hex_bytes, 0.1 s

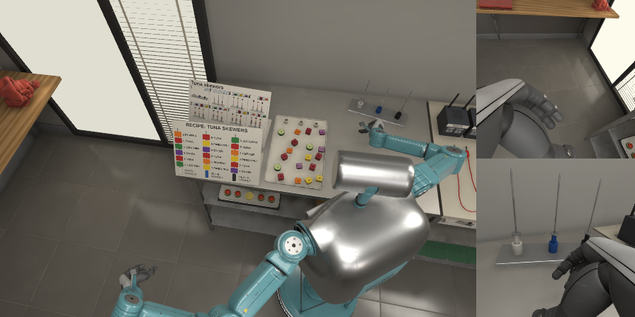R 559 1352 994, -30 80 51, 82 -5 57, 32, tips 15 14 124, 15 79 126, 7 43 74. L -367 1093 257, 41 67 62, 90 -42 -14, 36, tips 15 -21 125, 21 -72 126, 4 -72 125. Base. Camera 1433, -5 85 52, 100 6 0

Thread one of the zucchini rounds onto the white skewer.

86A6E183D87F7D7748AA8800800800800800800800800800800800800800800800A00800800800800800800800800800800800800
